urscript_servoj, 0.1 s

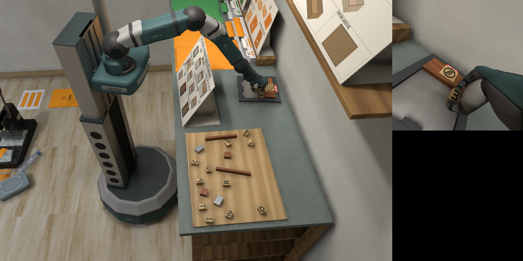R joints -19 68 77 -4 17, 698 251 47, -1 18 -98, 99 11 1, 15, tips 15 25 124, 16 65 125, 6 45 63. Torso joints 786. Base. Camera 556 -1000 1172, -10 63 -77, 99 16 0
servoj([-0.3399, 1.1953, 1.3405, -0.0664, 0.2916])
rq_move(214)
set_thumb([0.015, 0.025, 0.124])
set_index([0.016, 0.065, 0.125])
set_middle([0.006, 0.045, 0.063])
set_torso([0.786])
set_base([0.000, 0.000, 0.0000])

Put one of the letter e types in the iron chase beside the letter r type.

servoj([-0.3403, 1.2296, 1.3137, -0.0666, 0.3058])
rq_move(254)
set_thumb([0.016, 0.034, 0.122])
set_index([0.016, 0.056, 0.123])
set_base([0.000, 0.000, -0.0005])
